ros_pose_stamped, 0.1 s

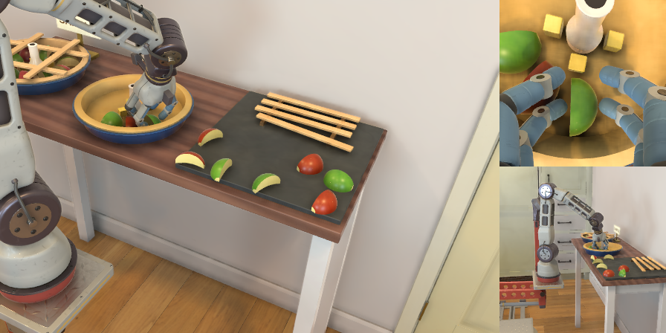R 693 -48 42, 25 37 -90, 93 -35 11, 32, tips 19 -24 147, 18 24 146, -18 25 147, -18 -25 146. Base. Camera -177 -669 683, 75 30 -60, 42 -91 7
pose: {position: {x: 0.6926, y: -0.0484, z: 0.0420}, orientation: {x: -0.793, y: -0.565, z: -0.214, w: 0.082}}
gripper: {position: 0.0323}
thumb: {thumb_x: 0.0188, thumb_y: -0.0241, thumb_z: 0.1465}
index: {index_x: 0.0184, index_y: 0.0242, index_z: 0.1465}
middle: {middle_x: -0.0184, middle_y: 0.0250, middle_z: 0.1466}
ring: {ring_x: -0.0184, ring_y: -0.0249, ring_z: 0.1464}
base: {forward: 0.0000, left: 0.0000, turn_left: 0.000}

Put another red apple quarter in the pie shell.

pose: {position: {x: 0.6924, y: -0.0490, z: 0.0538}, orientation: {x: -0.793, y: -0.565, z: -0.214, w: 0.082}}
gripper: {position: 0.0333}
thumb: {thumb_x: 0.0189, thumb_y: -0.0252, thumb_z: 0.1465}
index: {index_x: 0.0184, index_y: 0.0254, index_z: 0.1465}
middle: {middle_x: -0.0184, middle_y: 0.0259, middle_z: 0.1464}
ring: {ring_x: -0.0184, ring_y: -0.0259, ring_z: 0.1464}
base: {forward: 0.0000, left: -0.0001, turn_left: 0.000}
